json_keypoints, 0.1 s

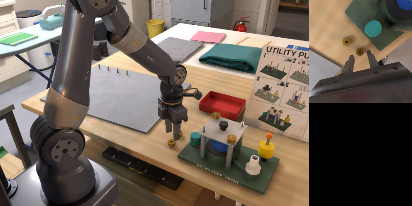R 390 -148 54, 0 -1 -100, -50 -87 0, 40. Base. Camera -275 -528 651, 70 47 -53, 54 -84 -4
{"arm": {"points": [389.4, -147.3, 174.5, 404.6, -122.0, 54.3, 374.5, -174.0, 54.6]}, "base": [0.0, 0.0, 0.000]}

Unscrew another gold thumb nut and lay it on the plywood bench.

{"arm": {"points": [388.5, -161.2, 215.2, 413.3, -145.4, 95.0, 363.2, -178.5, 95.3]}}
